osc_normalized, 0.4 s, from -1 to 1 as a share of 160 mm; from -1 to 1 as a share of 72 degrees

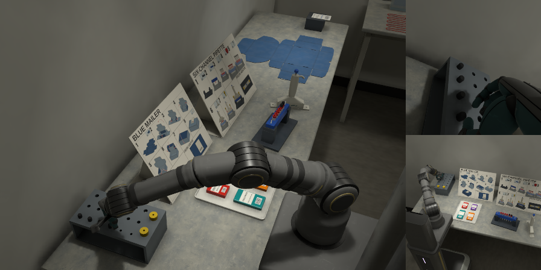R 609 209 111, 0 -1 -100, 85 -53 0, 10, tips 14 23 90, 15 56 92, 5 37 62. Base. Camera 104 736 991, 30 -72 -63, -92 -40 2

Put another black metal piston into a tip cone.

[0.000, -0.006, 0.003, 0.000, 0.000, 0.000, 0.75, 0.000, 0.000, 0.000, 0.000, 0.000, 0.000, 0.000, 0.000, 0.000, 0.000, 0.000, 0.000]
